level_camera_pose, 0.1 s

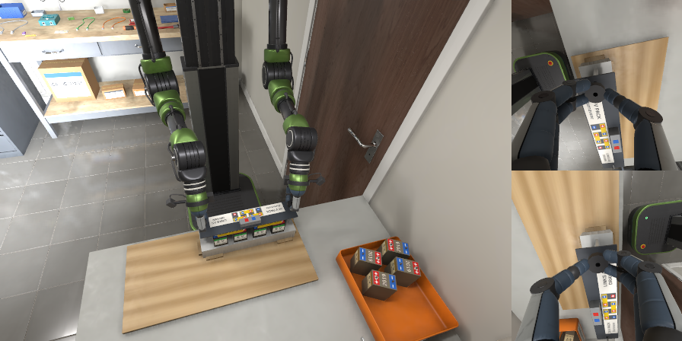R -138 722 448, 0 100 1, -25 -1 97, 18, tips 0 -18 144, 12 17 145, -12 16 145. L 154 723 528, -1 100 0, -1 0 -100, 18, tips 0 18 144, 12 -17 145, -12 -17 145. Base. Camera 901, 3 73 68, 100 -4 0
R465681362500600501475499597018t500500500i500500500m500500500 L539681382499600500499500400018t500500500i500500500m500500500 B500500500

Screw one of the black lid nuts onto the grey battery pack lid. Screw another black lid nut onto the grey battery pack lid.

R465683362500600501475499597002t500521491i500482492m500483493 L539683382499600500499500400003t500481492i500516493m500516493
